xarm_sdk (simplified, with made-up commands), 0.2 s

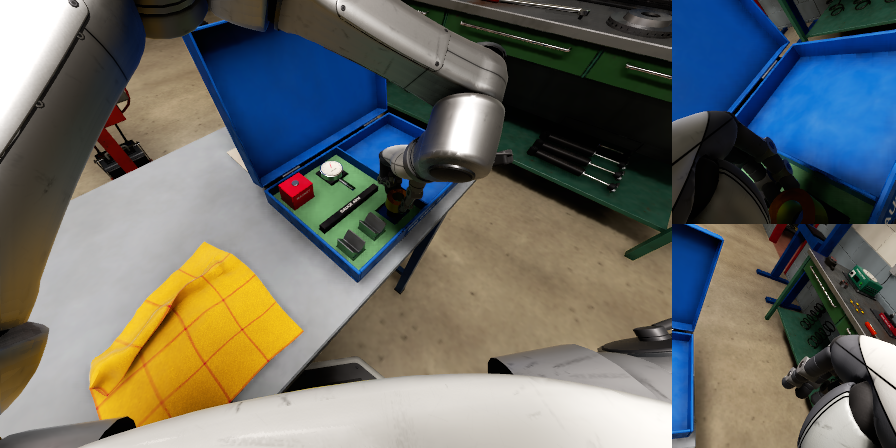R 467 -488 1217, 0 0 -100, 100 0 0, 104, tips 9 -10 133, 25 112 135, 7 113 135, -11 113 131. L 456 -185 887, 0 0 -100, -99 -13 0, 39, tips 14 -20 134, 26 -74 135, 7 -75 135, -11 -46 60. Base. Head -8 54. Camera 127 -14 1271, 58 -8 -81, -14 -99 0
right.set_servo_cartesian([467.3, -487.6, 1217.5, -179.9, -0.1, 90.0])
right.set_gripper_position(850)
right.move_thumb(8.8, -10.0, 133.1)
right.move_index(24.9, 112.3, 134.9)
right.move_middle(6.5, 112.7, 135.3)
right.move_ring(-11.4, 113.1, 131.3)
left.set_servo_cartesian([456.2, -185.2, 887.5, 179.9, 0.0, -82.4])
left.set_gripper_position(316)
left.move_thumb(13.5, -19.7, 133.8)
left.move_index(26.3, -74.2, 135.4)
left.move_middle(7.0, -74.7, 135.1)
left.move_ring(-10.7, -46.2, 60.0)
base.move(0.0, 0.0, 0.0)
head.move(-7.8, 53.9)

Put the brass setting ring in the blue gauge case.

right.set_servo_cartesian([467.4, -487.7, 1217.5, -179.9, -0.1, 90.0])
right.move_thumb(8.8, -9.9, 133.1)
right.move_index(24.9, 112.2, 134.9)
left.set_servo_cartesian([456.5, -184.1, 885.5, 179.9, 0.0, -82.4])
left.set_gripper_position(194)
left.move_thumb(13.5, -49.7, 126.8)
left.move_index(24.2, -60.6, 131.5)
left.move_middle(6.1, -59.9, 129.4)
left.move_ring(-10.6, -45.8, 60.1)
base.move(-0.1, -0.2, 0.0)
head.move(-7.9, 53.8)
